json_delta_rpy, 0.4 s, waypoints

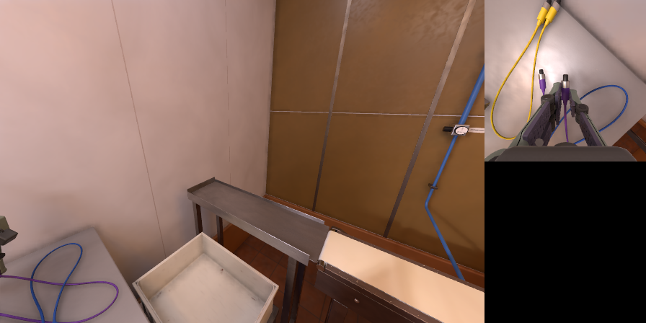R 757 442 950, 6 14 -99, 93 -36 0, 13. Base. Head -22 19. Camera 242 -36 1353, 87 -36 -33, -38 -92 0

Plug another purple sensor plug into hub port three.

{"arm": {"position": {"x": -0.3, "y": 0.3, "z": -0.1}, "rotation": {"roll": 0.2, "pitch": -0.2, "yaw": 0.7}, "grip": 0.00}, "base": {"forward": -0.4, "left": 0.4, "turn_left": 0.0}}
